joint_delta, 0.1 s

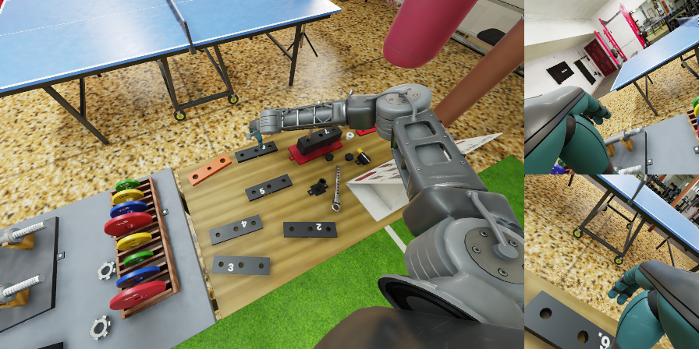R joints 80 60 -108 85 47 -46 74, 620 -429 93, 0 0 -100, 92 -40 0, 77, tips 15 1 125, 24 93 126, 7 93 125, -10 40 66. L joints -9 76 18 137 45 -61 48, 499 341 366, 39 -1 -92, -92 0 -39, 96, tips 15 12 123, 21 -106 124, 4 -106 125, -13 -107 122. Torso joints 372. Base. Head -45 60. Camera 207 -47 760, 35 -35 -87, -71 -71 0

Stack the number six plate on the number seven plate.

R486484499483488510514501t500500500i500500500m500500500r500500500 L500499500500500500499500 B500500500 E500500
